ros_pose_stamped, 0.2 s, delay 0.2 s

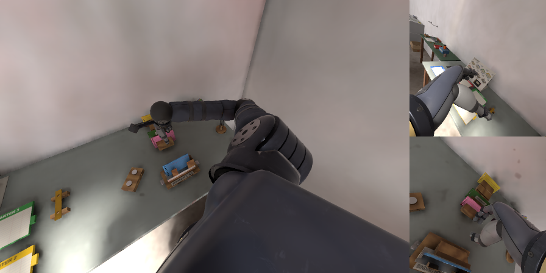R 460 -291 973, -18 6 -98, 89 -41 -19, 28, tips 15 26 124, 24 68 125, 7 69 126, -10 40 64, -22 39 59. L 360 399 1288, 66 -62 -43, -73 -66 -17, 96, tips 15 12 123, 21 -106 124, 4 -106 125, -13 -107 122, -28 -104 102. Base. Head -57 52. Camera 91 -64 1490, 34 -52 -78, -84 -54 0
right_pose: {position: {x: 0.4602, y: -0.2908, z: 0.9733}, orientation: {x: -0.837, y: -0.539, z: 0.060, w: 0.075}}
right_gripper: {position: 0.0278}
right_thumb: {thumb_x: 0.0154, thumb_y: 0.0256, thumb_z: 0.1242}
right_index: {index_x: 0.0238, index_y: 0.0679, index_z: 0.1252}
right_middle: {middle_x: 0.0067, middle_y: 0.0687, middle_z: 0.1256}
right_ring: {ring_x: -0.0099, ring_y: 0.0400, ring_z: 0.0639}
right_little: {little_x: -0.0215, little_y: 0.0392, little_z: 0.0591}
left_pose: {position: {x: 0.3601, y: 0.3994, z: 1.2884}, orientation: {x: 0.752, y: -0.386, z: 0.514, w: 0.149}}
left_gripper: {position: 0.0960}
left_thumb: {thumb_x: 0.0150, thumb_y: 0.0120, thumb_z: 0.1231}
left_index: {index_x: 0.0211, index_y: -0.1056, index_z: 0.1242}
left_middle: {middle_x: 0.0040, middle_y: -0.1062, middle_z: 0.1253}
left_ring: {ring_x: -0.0126, ring_y: -0.1069, ring_z: 0.1215}
left_little: {little_x: -0.0282, little_y: -0.1044, little_z: 0.1022}
base: {forward: 0.0000, left: 0.0000, turn_left: 0.000}
head: {pan: -0.998, tilt: 0.902}

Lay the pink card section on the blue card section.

right_pose: {position: {x: 0.5402, y: -0.3304, z: 0.9656}, orientation: {x: -0.850, y: -0.519, z: 0.049, w: 0.076}}
right_gripper: {position: 0.0282}
right_thumb: {thumb_x: 0.0154, thumb_y: 0.0253, thumb_z: 0.1241}
right_index: {index_x: 0.0237, index_y: 0.0677, index_z: 0.1252}
right_middle: {middle_x: 0.0066, middle_y: 0.0688, middle_z: 0.1256}
right_ring: {ring_x: -0.0099, ring_y: 0.0400, ring_z: 0.0662}
right_little: {little_x: -0.0212, little_y: 0.0392, little_z: 0.0595}
left_pose: {position: {x: 0.3599, y: 0.3997, z: 1.2884}, orientation: {x: 0.752, y: -0.386, z: 0.514, w: 0.149}}
head: {pan: -0.996, tilt: 0.901}
